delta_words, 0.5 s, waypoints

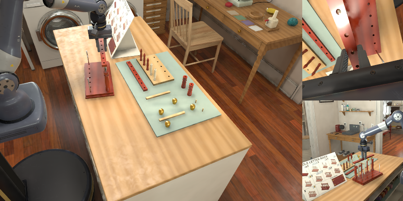R -221 693 1048, 0 100 -2, -98 0 -22, 24. Base. Camera 891, 3 71 70, 100 -4 0

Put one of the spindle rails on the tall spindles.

R right 4 down 7 near 4 tipaway 0 close 24 B500500500
